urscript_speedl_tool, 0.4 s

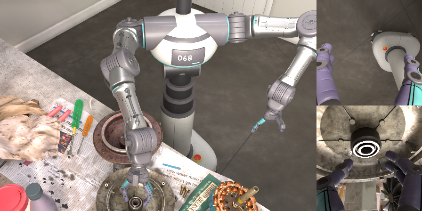R -56 777 401, -9 88 -46, 99 2 -16, 39, tips 0 -26 96, 8 25 97, -8 24 97. L 376 839 696, 0 100 0, -99 0 -11, 83, tips 0 50 96, 8 -49 97, -8 -49 97. Camera 825, 0 72 69, 100 0 0

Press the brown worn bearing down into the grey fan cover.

speedl(in_tool([0.001, -0.001, 0.005, -0.05, 0.01, 0.03]), a=5) # right
rq_move(167) # right
set_thumb([0.000, 0.012, 0.000]) # right
set_index([0.000, -0.014, 0.000]) # right
set_middle([0.000, -0.012, 0.000]) # right
speedl(in_tool([0.000, 0.000, 0.000, 0.00, 0.00, 0.00]), a=5) # left
rq_move(0) # left
set_thumb([0.000, 0.000, 0.000]) # left
set_index([0.000, 0.000, 0.000]) # left
set_middle([0.000, 0.000, 0.000]) # left
